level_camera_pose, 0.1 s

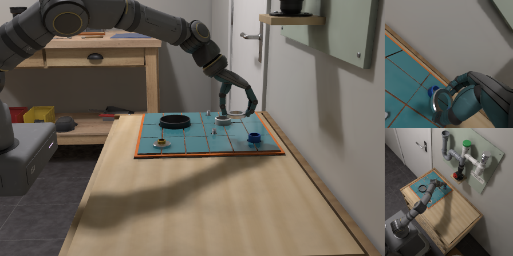R 111 299 1042, 1 100 -1, 100 -1 -9, 46, tips 13 9 105, 18 68 105, 3 68 105. Base. Camera 406, 0 31 95, 100 0 0
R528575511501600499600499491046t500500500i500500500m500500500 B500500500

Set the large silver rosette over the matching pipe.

R537575512502600500600498501031t501507500i500496500m500498500
